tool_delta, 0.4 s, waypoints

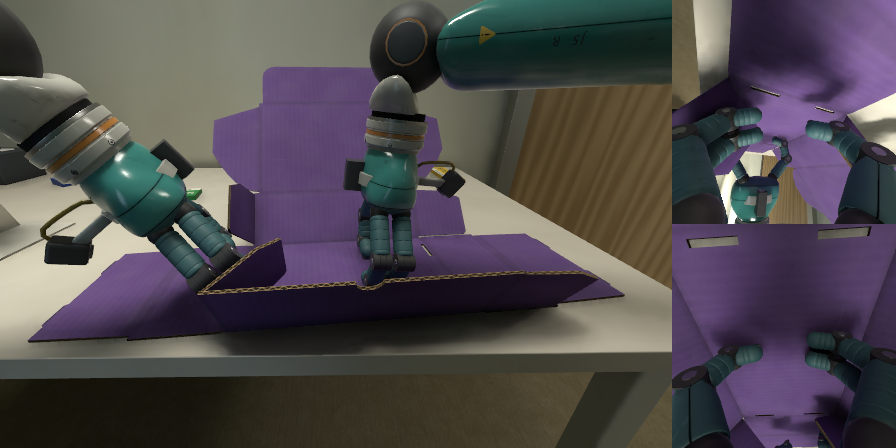R 43 194 296, -10 99 -2, 11 0 -99, 42, tips 0 -30 129, 12 30 130, -12 29 130. L -103 163 260, 50 81 29, -50 -1 87, 42, tips 0 30 129, 12 -29 131, -12 -29 131. Base. Head 0 24. Camera 197, 0 41 91, 100 0 0

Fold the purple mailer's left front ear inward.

R502500511501499500504t500500500i500509509m500500500 L507508495502500503501t500500500i500500500m500500500 B500500500
